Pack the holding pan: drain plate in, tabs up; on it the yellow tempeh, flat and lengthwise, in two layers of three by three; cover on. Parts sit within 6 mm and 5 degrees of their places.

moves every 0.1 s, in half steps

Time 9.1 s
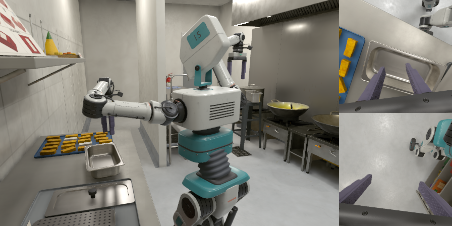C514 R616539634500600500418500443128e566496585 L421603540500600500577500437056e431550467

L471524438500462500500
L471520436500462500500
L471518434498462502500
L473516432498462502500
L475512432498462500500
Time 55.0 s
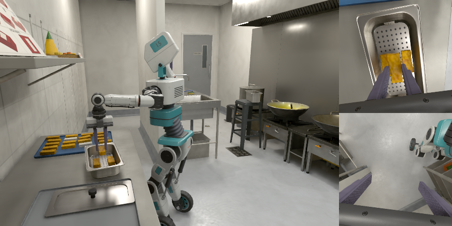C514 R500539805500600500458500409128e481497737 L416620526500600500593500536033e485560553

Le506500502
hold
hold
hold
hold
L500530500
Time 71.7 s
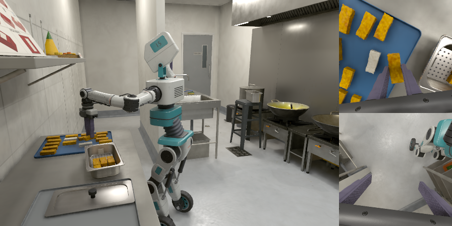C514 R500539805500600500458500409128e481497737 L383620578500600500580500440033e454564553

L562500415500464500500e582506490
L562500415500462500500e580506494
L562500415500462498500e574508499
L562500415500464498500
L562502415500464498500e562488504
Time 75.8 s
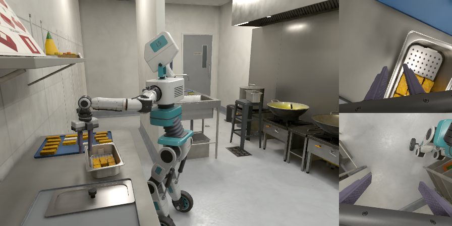C514 R500539805500600500458500409128e481496737 L392624530491600503564504577041e468565551

L401500547503466508500e432498505
L401500547502464506500e428498509
L399500547503464508500e427496511
L401502547503464508500e427496517
L401502547505466508500
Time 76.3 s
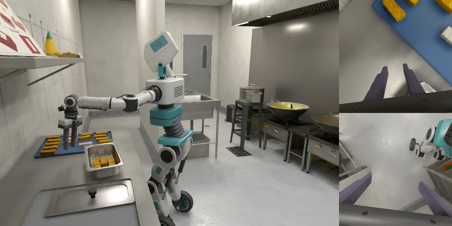C514 R500539805500600500458500409128e481496737 L362624545483599501531504595041e447564554

L401500547505466508500
L401500547503464508500
L401502547503464508500
L401502547503466508500
L403500545503466508500
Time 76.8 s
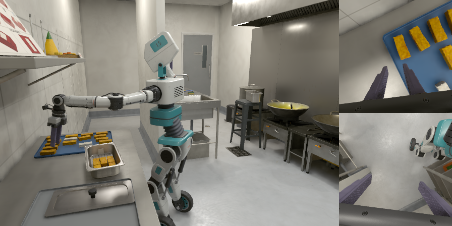C514 R500539805500600500458500409128e481496737 L335624558478597498499502600041e425563565

L417500538502470506500
L436500529500478504500
L465500515500488504500
hold
hold
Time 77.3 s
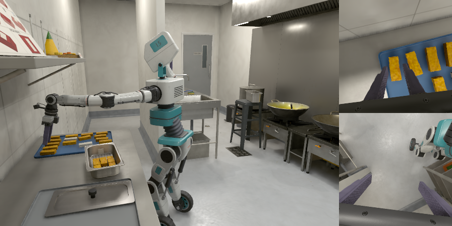C514 R500539805500600500458500409128e481496737 L321624565475597496481500598041e412563576

hold
L500524496
L500546494
L500552496
L500546500
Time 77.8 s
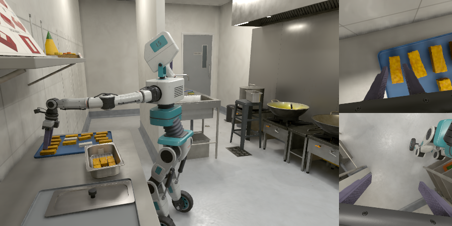C514 R500539805500600500458500409128e481496737 L321632564475597496481500598041e413566576

L500530500
L500514500
L500506500
hold
hold
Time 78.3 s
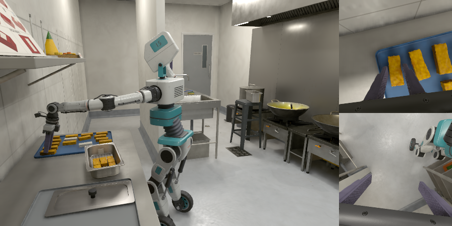C514 R500539805500600500458500409128e481496737 L321637564475597496481500598041e413567576

L500500500500500500497
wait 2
L500500500500500500497
hold
L500500500500500500497
hold
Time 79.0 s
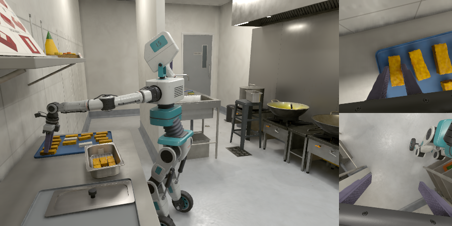C514 R500539805500600500458500409128e481496737 L321637564475597496481500598034e413567576

hold
hold
L500500500500500500497
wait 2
L500458500
Re500500500 L506420498e506468494
L527418486500502500500
L548438474500508500500
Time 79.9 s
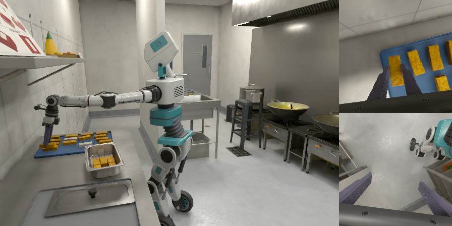C514 R500539805500600500458500409128e481496737 L324624563475597496482500598032e415562573

L556464468500520500500
L558484468500532500500
L571496461500538498500
L587500454500538498500
L595500449500536500500
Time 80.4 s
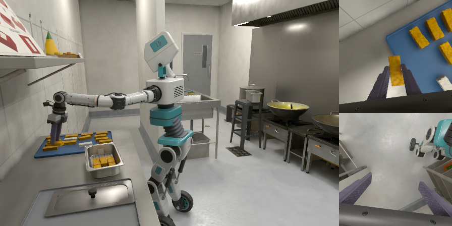C514 R500539805500600500458500409128e481496737 L342619552475597502510500599032e433563560

L597500449500536500500
L595500449500536498500
Re500500500 L593500449502538498500e569512481
L595500449502538500500e567516485
L595502449500536500500e565514489
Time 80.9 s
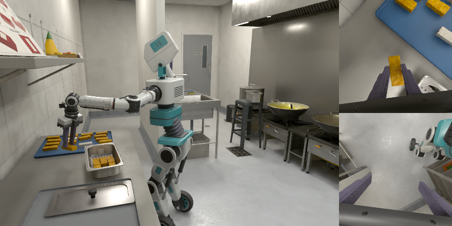C514 R500539805500600500458500409128e481496737 L368619538476597511544500590032e455566552

L595500449500536498500
L595500449500538498500
L596500447500538498500
L597500449500536500500e538504497
L595500449500536500500e532506500
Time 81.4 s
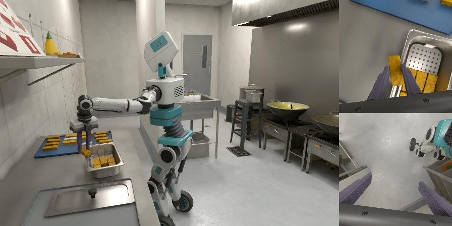C514 R500539805500600500458500409128e481496737 L394619523482597519572500570032e469567551

L597502449498538498500
L597500449498538498500
L593500449500536500500
L581500456500532500500
L564500465500526498500e504480500
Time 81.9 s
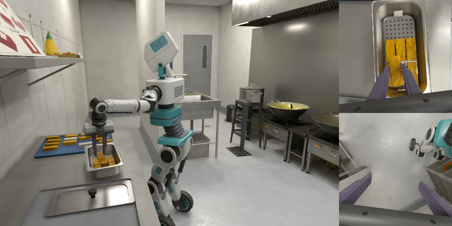C514 R500539805500600500458500409128e481496737 L419619510488596524591501542032e475564551

L535500479498514498500e500482502
hold
hold
hold
L500530500
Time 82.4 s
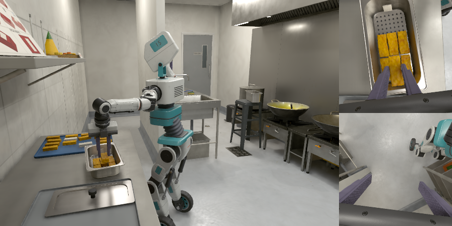C514 R500539805500600500458500409128e481496737 L424619507490597523593500537032e475562551

L500558500
L500562500
L500550502
L500530502
L500514500500500500504
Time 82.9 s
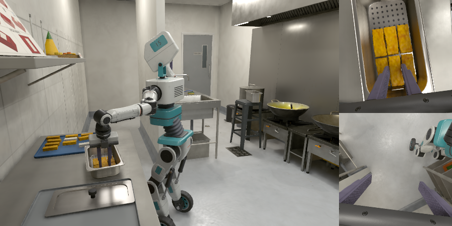C514 R500539805500600500458500409128e481496737 L424633507490597523593500537032e476567551

hold
hold
hold
L500500500
hold
hold
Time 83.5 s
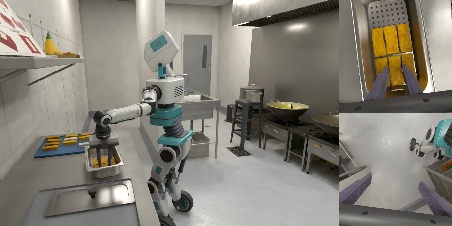C514 R500539805500600500458500409128e481496737 L424633507491597524593500537036e475568551

L489466511
L478436524500500500504e506482500
L470444534500490498500
L463472541500480496500
L455490547498472496500
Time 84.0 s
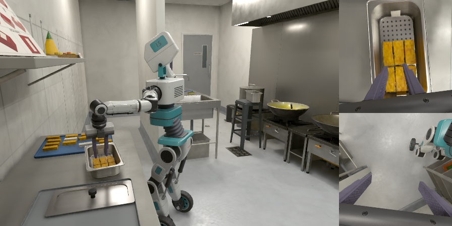C514 R500539805500600500458500409128e481497737 L416623515490597522589499546040e477565551

L448498556498466496500
L439500567500464494500e498504500
L431502573500464494500e486508499
L427504575498464494500
L429502577498462494500
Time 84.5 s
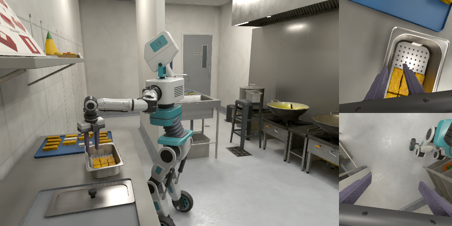C514 R500539805500600500458500409128e481496737 L399623534490598515569496573040e476565551

L429502577500462494500
L429502577500464496500e456498499
L429502577498464496500e446500500
L429502575498462494500e438498502
L429502575500462494500
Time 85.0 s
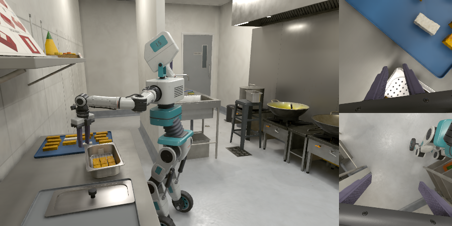C514 R500539805500600500458500409128e481496737 L380624556491599509539495592040e462563551

L429502577500464494500
L429502577498464494500
L429502575498462496500
L431502575498462496500
L431502577498464494500
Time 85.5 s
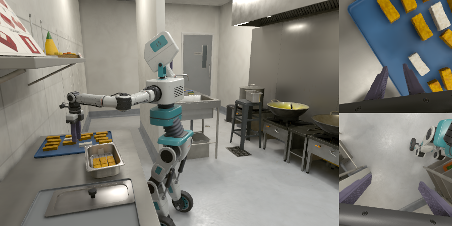C514 R500539805500600500458500409128e481496737 L360624577494600504505496600040e440563557

L431504577498464494500
L429502577498464496500
L431502577498464494500
L433502575498464494500e417500566
L442502564498470496500e432496561
